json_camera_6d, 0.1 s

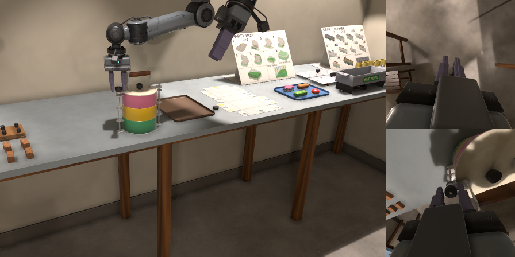R -291 -159 1512, -4 91 41, 96 -8 27, 34. L 60 -191 1002, -45 89 -2, -24 -10 97, 14. Base. Camera 1469, 4 -91 -41
{"right": {"position": [-0.291, -0.159, 1.512], "rotation": [-0.276, -0.406, 0.871, 0.960, -0.079, 0.267], "gripper": 0.034}, "left": {"position": [0.060, -0.191, 1.002], "rotation": [-0.863, -0.437, -0.253, -0.235, -0.096, 0.967], "gripper": 0.014}, "base": [0.000, 0.000, 0.000]}

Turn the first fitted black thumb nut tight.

{"right": {"position": [-0.290, -0.160, 1.512], "rotation": [-0.701, -0.321, 0.637, 0.712, -0.261, 0.652], "gripper": 0.034}, "left": {"position": [0.060, -0.191, 1.002], "rotation": [-0.863, -0.437, -0.253, -0.235, -0.096, 0.967], "gripper": 0.014}, "base": [0.000, 0.000, 0.000]}
